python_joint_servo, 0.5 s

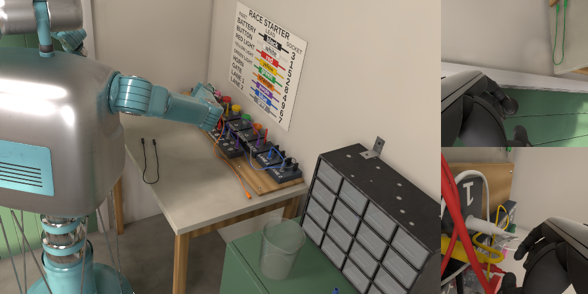R joints 59 40 -63 63 6 -25 -2, 718 -389 92, 60 -60 -53, 72 69 4, 12, tips 18 28 107, 18 67 108, 6 43 74. L joints 118 16 -94 129 76 -113 91, 383 102 295, 4 50 -87, -99 10 1, 12, tips 18 -28 107, 17 -66 108, 7 -44 74. Torso joints 316. Base. Camera -930 -583 994, 81 7 -58, 15 -98 9
right.servo_j([1.028, 0.695, -1.094, 1.099, 0.096, -0.429, -0.031])
right.gripper.move(0.012)
right.move_thumb(0.018, 0.028, 0.107)
right.move_index(0.018, 0.067, 0.108)
right.move_middle(0.006, 0.043, 0.074)
left.servo_j([2.054, 0.279, -1.649, 2.247, 1.319, -1.970, 1.582])
left.gripper.move(0.012)
left.move_thumb(0.018, -0.028, 0.107)
left.move_index(0.017, -0.066, 0.108)
left.move_middle(0.007, -0.044, 0.074)
torso.move(0.316)
base.move(0.000, 0.000, 0.000)

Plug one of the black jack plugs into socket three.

right.servo_j([1.096, 0.729, -1.024, 1.398, 0.337, -1.009, 0.112])
right.move_thumb(0.018, 0.028, 0.106)
right.move_index(0.018, 0.066, 0.108)
right.move_middle(0.007, 0.043, 0.074)
left.move_thumb(0.017, -0.028, 0.107)
left.move_middle(0.006, -0.044, 0.075)
